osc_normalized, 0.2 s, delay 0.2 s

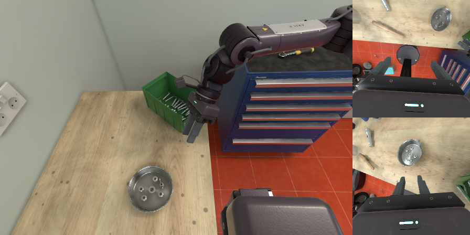R 484 -358 1082, 37 47 -80, 33 -87 -36, 33. L 443 -37 1327, 0 0 -100, 0 -100 0, 110. Camera 489 -67 1543, 6 -61 -79, -100 -3 -5

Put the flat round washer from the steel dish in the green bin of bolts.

[0.178, 0.164, -0.113, -0.168, 0.110, 0.050, 0.40, 0.000, 0.000, 0.000, 0.000, 0.000, 0.000, -1.00]
